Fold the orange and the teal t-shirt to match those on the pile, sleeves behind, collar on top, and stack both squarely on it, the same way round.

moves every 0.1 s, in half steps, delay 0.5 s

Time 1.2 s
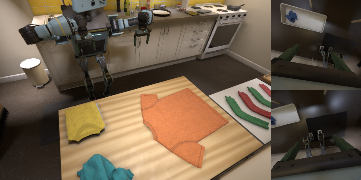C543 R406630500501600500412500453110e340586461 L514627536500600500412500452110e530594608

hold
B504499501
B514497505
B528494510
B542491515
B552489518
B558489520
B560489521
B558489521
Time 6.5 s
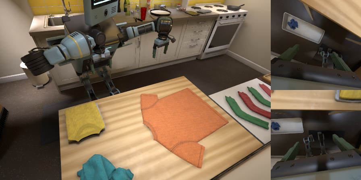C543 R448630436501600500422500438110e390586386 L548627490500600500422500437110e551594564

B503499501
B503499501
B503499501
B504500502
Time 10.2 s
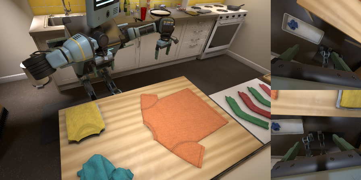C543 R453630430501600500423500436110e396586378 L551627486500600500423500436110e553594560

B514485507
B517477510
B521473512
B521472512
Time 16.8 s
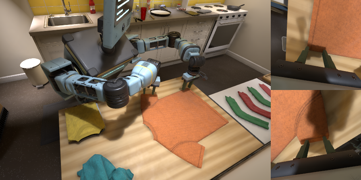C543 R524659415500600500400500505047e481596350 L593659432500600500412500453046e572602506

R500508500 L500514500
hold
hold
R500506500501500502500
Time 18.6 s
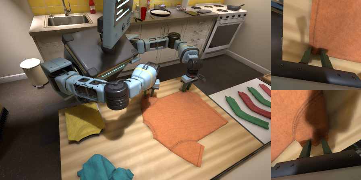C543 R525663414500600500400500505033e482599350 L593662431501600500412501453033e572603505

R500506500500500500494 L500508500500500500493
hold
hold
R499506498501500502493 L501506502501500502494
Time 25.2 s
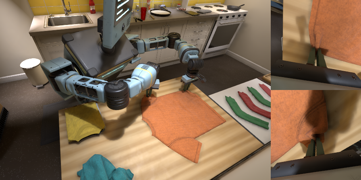C543 R525663414501600499400501505006e482599350 L593662431501600500411500454007e572603505

R482494508 L478494511
R480494509 L476494512
R478496511 L476496512
R478498511e499490503 L476498512
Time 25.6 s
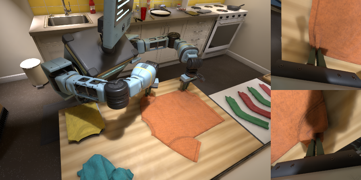C543 R523662416500600499400500505006e482598350 L590661433500600500411500454007e571603507

R480498510 L478498511
R480498509 L480498510e493496517
R482500508 L482498510500500500495
R485500507 L485500507
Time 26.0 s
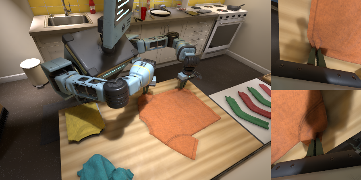C543 R519660417501600499400501505004e481596350 L586660435500600500411500454006e570603510

L493502504
hold
hold
L500500500
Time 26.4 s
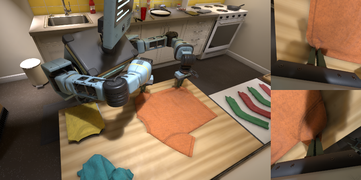C543 R514659420501600499400501505004e481594350 L581659437500600500411500454006e569603513

hold
hold
R499492498 L500496500
R501482496501498502500 L499492498
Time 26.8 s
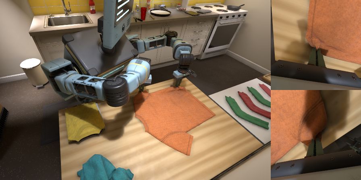C543 R513659421500600499400500505004e481594351 L579659438500600500411500453003e568603514

R505474494503494501500 L501490497
R506472492502492499500 L503490497
R505472490500492500500 L503488497503500501500
R507470489500492500500 L503486495
R510470484502490499500 L503488495503500501500
R511468482503488501500 L503488495503500501500
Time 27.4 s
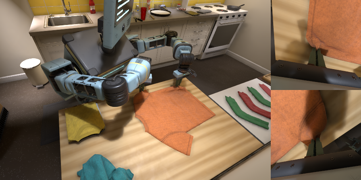C543 R513657420500600500400500504004e481594350 L579658438500600500411500454003e568603514

R513470481503488501500 L504488492504500501500
R514472479502486499500 L506488492504500501500
R516474476504484499500 L505490490505500503500
R516476472504482501500 L507490487505500503500
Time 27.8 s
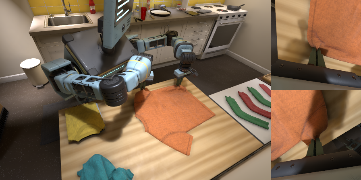C543 R514651418500600501400500497004e479591349 L579655437499600501411500453003e569602513

R520476464505478503500 L508490485505500503500
R523476459507476502500 L509490482508500504500
R526480456507474502500 L511492482508500504500
R529482451507472502500 L512494479509500503500
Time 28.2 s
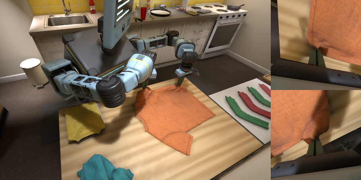C543 R517644413500600503401500488004e477590346 L580653436498600504411500453003e570601510

R529486451507472502500e491504486 L512494479510500505500
R527492454507474502500 L510496480508500506500
R528498455505474503500 L509500482508500504500
R526506456505476503500 L509504482508500504500
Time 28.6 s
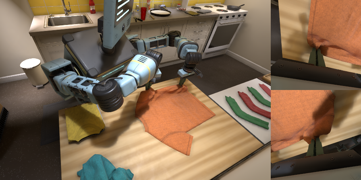C543 R522639406498600507404500472004e475591342 L582651432495599509412500453003e572599504

R527512458505476503500 L510504484508500504500
R527518458505478503500 L508506485508500504500e502494468
R525522461505478503500 L508508485507500502500e502496468
R522524464503480503500 L508508487507500502500e502498468
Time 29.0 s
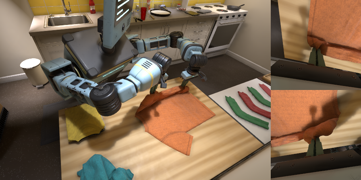C543 R528637395494599511412500453004e473593338 L584649428492598515412500453003e573598496

R519522467503482503500 L508510487507500502500
R518524471503484503500 L507510489508500504500
R517524476503486501500 L505510490506500505500
R514524479503488501500 L506510492505500503500
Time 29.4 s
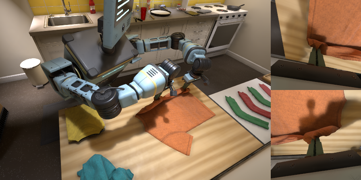C543 R533640386490599514421500439004e474597338 L586651425489597521412500453003e574597489

R511526482503490503500 L506512492505500503500
R510526484503490503500 L504512492505500503500
R510526486501490502500 L504512492505500503500
R508526487501492502500 L505512494504500501500
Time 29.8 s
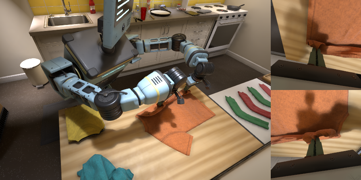C543 R537645379485598515430500429004e475601339 L588653422486596526412500453003e575597482

R507526489501494502500 L503512495503500501500
R505524490502496499500 L503512497503500501500
R505522494502496499500 L503510497503500501500
R503518495501496502500 L501510497503500501500
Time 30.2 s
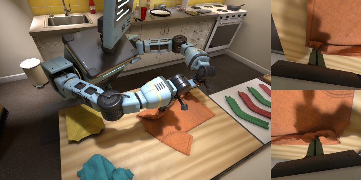C543 R540650375482597516436500424004e477604341 L589655420484594530412500453003e575598478

R501510497 L501506497
hold
hold
R500500500
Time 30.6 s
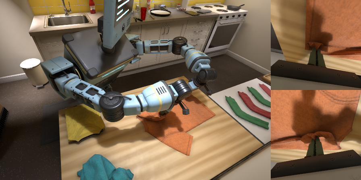C543 R541656373481597516439500421004e478607342 L590658419483593532412500453003e575600475

hold
hold
hold
hold
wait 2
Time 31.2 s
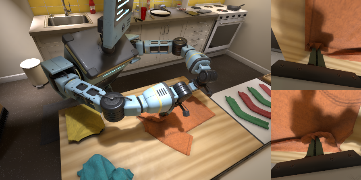C543 R541657373480597515440500420004e478608342 L590659419483593533412500453003e575601473

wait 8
R497490503 L499498503503500501500
R492480507503502501500 L497496503
R487472512503506503500 L495494506503500501500
R484470516503506503500 L496492508503500501500
R483470518503506503500 L494492508505500503500
R482472516504508505500 L494492506505500503500
R481476519504510505500 L494494506505500503500e499488498
R479480521504514505500 L494492508505500503500
R476484524506516505500 L492492509505500503500e495482497
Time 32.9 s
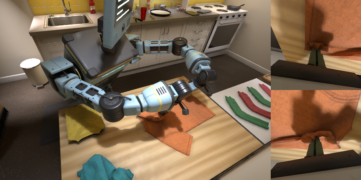C543 R540654374479596517438500422004e478607342 L589658420482592534412500453003e575600474

R476488522506518506500 L493494511505500503500e497484499
R480488517506514506500 L494494508505500503500
R487492512506510505500 L497496505505500503500
R495504504506506505500 L499502503505500503500
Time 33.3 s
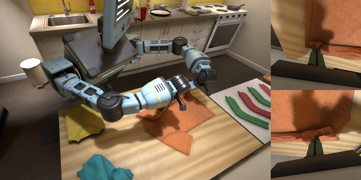C543 R536648378477595520433500425004e476605340 L588656421480591537412500453003e574599473

R501512497504502505500 L501502497
R504520492504500505500 L503504495503502501500
R507524487503500503500 L503506495504502501500
R508524485503500501500 L503506495
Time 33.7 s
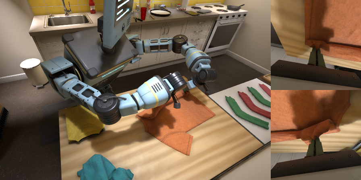C543 R531645382477593527425500434004e474605337 L587654423479589540412500453003e574596473

R508520485503500501500 L503504497503500501500
R504512492 L501504497
hold
R500500500 L500500500
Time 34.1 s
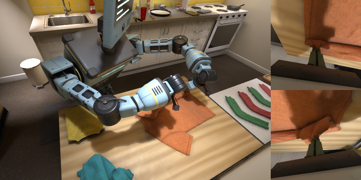C543 R531647383474592531423500436004e474607337 L587655423477588542412500453003e574597471

hold
hold
hold
R497488503499504498500 L499496503497500499500
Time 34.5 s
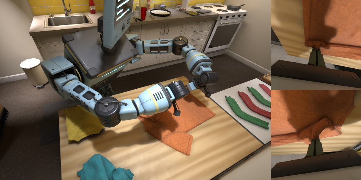C543 R532651380473591532423500436004e474610337 L587656422477587544411500454003e574598469

R494474508497506499500 L497492505495500497500
R491466511495508497500 L496490508492500496500
R490464516495510497500 L494490508492500496500
R489464518495512497500 L494490508490500495500
R486464523494514495500e491470492 L494488508490500495500
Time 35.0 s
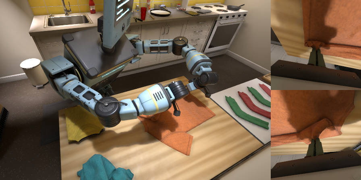C543 R532651380473591532423500436004e474610337 L587656422477587544411500454003e574598469

R485468526492516496500 L493490511488500495500
R483474526492516496500 L493492511488500495500
R481486533492518494500 L493496513487498493500
R480494538489520493500 L493500513487500493500
